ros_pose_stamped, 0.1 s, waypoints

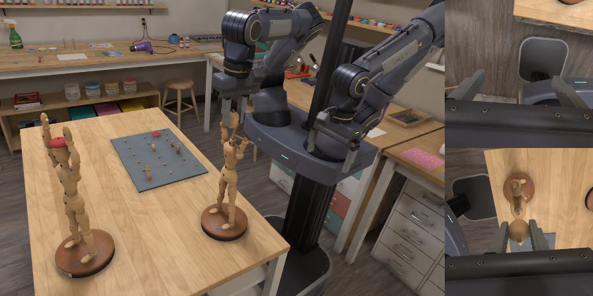R 467 100 368, -1 0 -100, 100 -8 -1, 32. L 240 256 265, 0 0 -100, 0 -100 0, 110. Base. Camera 919 642 707, -53 -67 -52, -81 58 7
right_pose: {position: {x: 0.4671, y: 0.0997, z: 0.3676}, orientation: {x: -0.735, y: -0.678, z: 0.003, w: 0.002}}
right_gripper: {position: 0.0320}
left_pose: {position: {x: 0.2399, y: 0.2558, z: 0.2655}, orientation: {x: 1.000, y: 0.000, z: -0.001, w: 0.001}}
left_gripper: {position: 0.1100}
base: {forward: 0.0000, left: 0.0000, turn_left: 0.000}

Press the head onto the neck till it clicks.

right_pose: {position: {x: 0.4675, y: 0.0990, z: 0.3648}, orientation: {x: -0.737, y: -0.675, z: 0.001, w: 0.001}}
right_gripper: {position: 0.0001}
left_pose: {position: {x: 0.2399, y: 0.2552, z: 0.2654}, orientation: {x: 1.000, y: 0.000, z: 0.000, w: 0.000}}
base: {forward: 0.0001, left: 0.0005, turn_left: 0.000}
